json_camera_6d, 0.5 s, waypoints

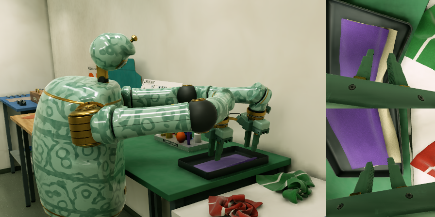R 185 168 1362, -7 93 37, 53 35 -77, 27. L 335 144 1449, -6 93 37, 54 34 -77, 26. Base. Camera 1336, -5 -98 -17
{"right": {"position": [0.185, 0.168, 1.362], "rotation": [0.846, -0.144, 0.513, 0.528, 0.349, -0.774], "gripper": 0.027}, "left": {"position": [0.335, 0.144, 1.449], "rotation": [0.840, -0.151, 0.522, 0.539, 0.342, -0.769], "gripper": 0.026}, "base": [0.000, 0.000, 0.000]}

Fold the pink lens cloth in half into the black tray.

{"right": {"position": [0.148, 0.133, 1.378], "rotation": [0.843, -0.148, 0.517, 0.538, 0.247, -0.806], "gripper": 0.037}, "left": {"position": [0.299, 0.109, 1.465], "rotation": [0.840, -0.148, 0.522, 0.543, 0.236, -0.806], "gripper": 0.036}, "base": [0.000, 0.000, 0.000]}
